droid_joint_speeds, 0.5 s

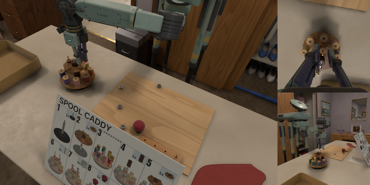R joints -22 112 85 91 68 94 11, 697 -238 163, 0 -1 -100, 99 15 0, 19. Torso joints 592. Base. Camera 1168 325 709, -60 -32 -73, -52 85 5

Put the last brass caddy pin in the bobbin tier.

[-0.45, -0.02, -0.11, 0.08, 0.00, 0.09, 0.30, 0.83, 0.000, 0.000, 0.000, 0.000]
